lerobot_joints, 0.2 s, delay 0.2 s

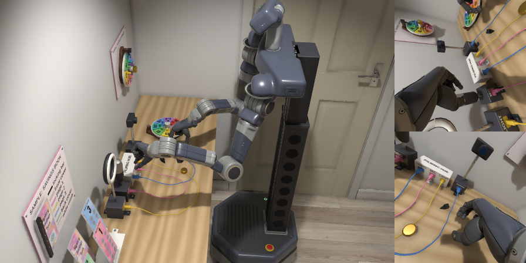R joints -43 18 -7 96 -26 -87 57, 429 68 888, 4 13 -99, 99 -17 1, 38, tips 15 20 124, 23 74 125, 6 73 125, -10 40 66, -21 39 59. L joints 50 40 -28 84 60 -82 -98, 580 347 992, 62 16 -77, -26 97 0, 8, tips 15 -30 124, 15 -63 126, 7 -44 74, -10 -40 66, -22 -40 59. Torso joints 621. Base. Camera 242 1578 2148, 5 -79 -62, -100 -7 1
{"right_j1.pos": -42.6, "right_j2.pos": 18.0, "right_j3.pos": -7.2, "right_j4.pos": 96.1, "right_j5.pos": -26.1, "right_j6.pos": -87.1, "right_j7.pos": 57.3, "right_grip.pos": 40, "right_thumb_x.pos": 15.2, "right_thumb_y.pos": 20.3, "right_thumb_z.pos": 124.0, "right_index_x.pos": 23.4, "right_index_y.pos": 73.8, "right_index_z.pos": 125.1, "right_middle_x.pos": 6.1, "right_middle_y.pos": 73.4, "right_middle_z.pos": 124.9, "right_ring_x.pos": -9.7, "right_ring_y.pos": 40.4, "right_ring_z.pos": 65.9, "right_little_x.pos": -21.2, "right_little_y.pos": 39.3, "right_little_z.pos": 59.4, "left_j1.pos": 50.3, "left_j2.pos": 40.0, "left_j3.pos": -28.3, "left_j4.pos": 84.1, "left_j5.pos": 59.5, "left_j6.pos": -82.4, "left_j7.pos": -98.5, "left_grip.pos": 9, "left_thumb_x.pos": 15.1, "left_thumb_y.pos": -30.2, "left_thumb_z.pos": 124.1, "left_index_x.pos": 15.0, "left_index_y.pos": -63.4, "left_index_z.pos": 125.9, "left_middle_x.pos": 6.7, "left_middle_y.pos": -43.7, "left_middle_z.pos": 74.4, "left_ring_x.pos": -9.9, "left_ring_y.pos": -40.5, "left_ring_z.pos": 65.8, "left_little_x.pos": -21.6, "left_little_y.pos": -39.6, "left_little_z.pos": 59.1, "t1.pos": 621.2, "forward.pos": 0.0, "left.pos": 0.0, "turn_left.pos": 0.0}

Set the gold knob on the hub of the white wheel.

{"right_j1.pos": -42.7, "right_j2.pos": 22.2, "right_j3.pos": -11.1, "right_j4.pos": 90.5, "right_j5.pos": -15.6, "right_j6.pos": -80.1, "right_j7.pos": 36.4, "right_grip.pos": 41, "right_thumb_x.pos": 15.3, "right_thumb_y.pos": 19.8, "right_thumb_z.pos": 124.0, "right_index_x.pos": 23.3, "right_index_y.pos": 74.0, "right_index_z.pos": 125.1, "right_middle_x.pos": 6.1, "right_middle_y.pos": 73.8, "right_middle_z.pos": 124.8, "right_ring_x.pos": -9.7, "right_ring_y.pos": 40.4, "right_ring_z.pos": 66.0, "right_little_x.pos": -21.0, "right_little_y.pos": 39.3, "right_little_z.pos": 59.5, "left_j1.pos": 50.3, "left_j2.pos": 39.9, "left_j3.pos": -28.4, "left_j4.pos": 84.2, "left_j5.pos": 59.5, "left_j6.pos": -82.4, "left_j7.pos": -98.4, "left_grip.pos": 8, "left_thumb_x.pos": 14.6, "left_thumb_y.pos": -30.8, "left_thumb_z.pos": 124.1, "left_index_x.pos": 14.8, "left_index_y.pos": -63.2, "left_index_z.pos": 125.9, "left_middle_x.pos": 6.6, "left_middle_y.pos": -43.7, "left_middle_z.pos": 74.5, "left_ring_x.pos": -9.9, "left_ring_y.pos": -40.5, "left_ring_z.pos": 65.9, "left_little_x.pos": -21.3, "left_little_y.pos": -39.5, "left_little_z.pos": 58.4, "t1.pos": 621.2, "forward.pos": -0.1, "left.pos": 0.2, "turn_left.pos": 0.0}
